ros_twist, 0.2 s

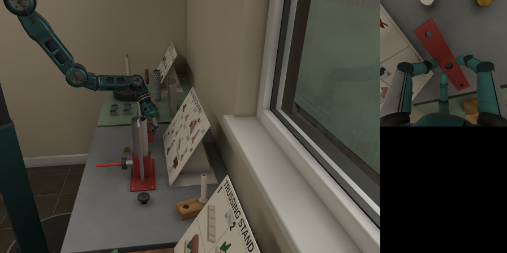R 485 -210 60, 6 -3 -100, -4 100 -4, 36, tips 0 -22 149, 32 18 153, -18 10 151. Base. Camera -221 -1378 766, 57 69 -45, 78 -63 1

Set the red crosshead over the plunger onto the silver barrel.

twist: {linear: {x: -0.006, y: -0.095, z: 0.183}, angular: {x: -0.27, y: -0.43, z: -0.03}}
gripper: {position: 0.022}
thumb: {thumb_x: 0.000, thumb_y: 0.000, thumb_z: 0.000}
index: {index_x: 0.000, index_y: 0.000, index_z: 0.000}
middle: {middle_x: 0.000, middle_y: 0.000, middle_z: 0.000}
cmd_vel: {linear: {x: 0.000, y: 0.000}, angular: {z: 0.00}}
